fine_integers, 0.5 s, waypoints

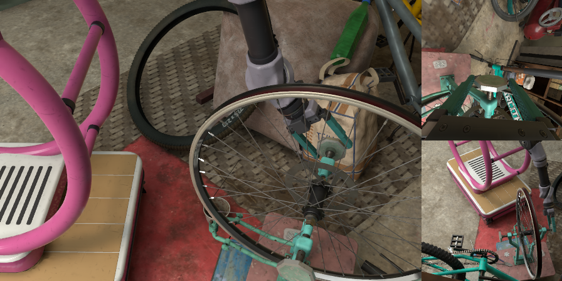R 922 -18 487, 67 -20 -71, 66 -27 70, 80. Camera 637 -709 1203, -1 71 -71, 100 1 0
92180,-1823,48671,20217,14028,6250,8000

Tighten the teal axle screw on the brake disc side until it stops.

91975,-2080,48471,22601,15439,4642,8000
